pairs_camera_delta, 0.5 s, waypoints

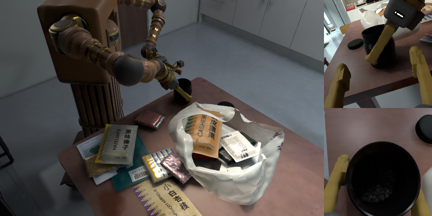R 101 -78 1185, 63 43 65, 31 63 -71, 90. L 38 -157 1235, 54 66 -52, -84 36 -41, 100. Camera 787, 0 -74 -67

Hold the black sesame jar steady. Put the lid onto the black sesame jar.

R: position x=-2 y=-8 z=-7 rotation rx=+0.1 ry=+0.0 rz=+0.0 grip=+10 | L: position x=+0 y=+0 z=+0
